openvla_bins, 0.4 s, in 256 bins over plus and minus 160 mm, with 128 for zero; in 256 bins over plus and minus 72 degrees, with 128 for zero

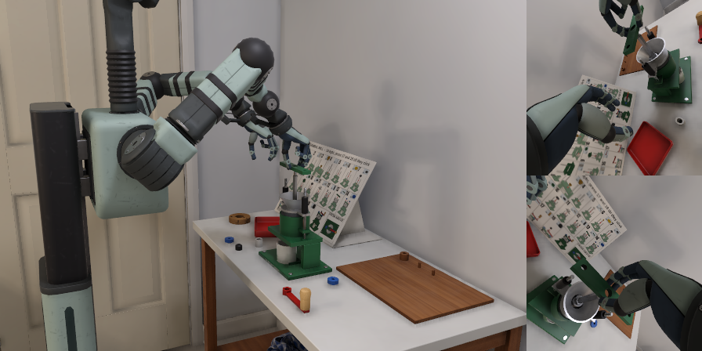R 90 -29 1433, -1 97 24, 91 -9 39, 21, tips 13 21 104, 20 55 105, 5 55 105, -9 36 47. L -3 -59 1612, 1 97 24, -97 -5 26, 41, tips 13 -13 105, 20 -66 105, 5 -66 105, -8 -34 55. Base. Camera 609, 0 -97 -24

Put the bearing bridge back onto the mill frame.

128 132 128 130 128 125 18 128 128 128 128 128 128 128 128 128 128 128 128 128 128 128 128 128 128 128 128 128 128 128 128 128 128 128 128 128 128 128 128 128 128
